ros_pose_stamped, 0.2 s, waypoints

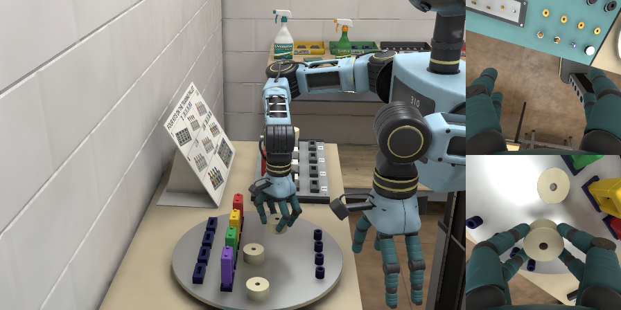R 394 -80 114, 1 1 -100, 54 -84 0, 32, tips 19 -24 130, 19 25 131, -19 25 131, -19 -25 131. L 359 443 338, 0 0 -100, 0 -100 0, 112, tips 19 66 131, 19 -66 131, -19 -66 131, -19 66 131. Base. Camera 688 1088 843, -14 -90 -42, -99 16 -2
right_pose: {position: {x: 0.3939, y: -0.0795, z: 0.1139}, orientation: {x: -0.959, y: -0.282, z: -0.005, w: 0.001}}
right_gripper: {position: 0.0324}
right_thumb: {thumb_x: 0.0188, thumb_y: -0.0240, thumb_z: 0.1304}
right_index: {index_x: 0.0186, index_y: 0.0245, index_z: 0.1309}
right_middle: {middle_x: -0.0186, middle_y: 0.0251, middle_z: 0.1308}
right_ring: {ring_x: -0.0186, ring_y: -0.0248, ring_z: 0.1307}
left_pose: {position: {x: 0.3589, y: 0.4432, z: 0.3376}, orientation: {x: 1.000, y: 0.000, z: -0.001, w: 0.002}}
left_gripper: {position: 0.1117}
left_thumb: {thumb_x: 0.0186, thumb_y: 0.0661, thumb_z: 0.1310}
left_index: {index_x: 0.0186, index_y: -0.0661, index_z: 0.1310}
left_middle: {middle_x: -0.0186, middle_y: -0.0661, middle_z: 0.1310}
left_ring: {ring_x: -0.0186, ring_y: 0.0661, ring_z: 0.1310}
base: {forward: 0.0000, left: 0.0000, turn_left: 0.000}

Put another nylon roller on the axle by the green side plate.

right_pose: {position: {x: 0.3877, y: -0.1603, z: 0.1289}, orientation: {x: -0.965, y: -0.261, z: 0.000, w: 0.000}}
right_gripper: {position: 0.0174}
right_thumb: {thumb_x: 0.0185, thumb_y: -0.0121, thumb_z: 0.1271}
right_index: {index_x: 0.0186, index_y: 0.0066, index_z: 0.1250}
right_middle: {middle_x: -0.0186, middle_y: 0.0056, middle_z: 0.1245}
right_ring: {ring_x: -0.0186, ring_y: -0.0062, ring_z: 0.1247}
left_pose: {position: {x: 0.3586, y: 0.4428, z: 0.3379}, orientation: {x: 1.000, y: 0.000, z: -0.002, w: 0.001}}
